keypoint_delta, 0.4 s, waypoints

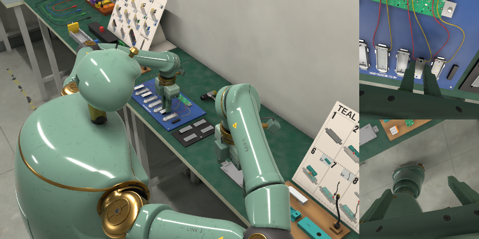R 97 713 669, 0 100 0, 40 0 -91, 110. L -96 1008 1326, -9 99 -6, 56 0 -83, 17. Base. Camera 1041, -3 63 78, 100 4 0

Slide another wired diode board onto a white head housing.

R500500500 L484498508498504536503496528 B500500500
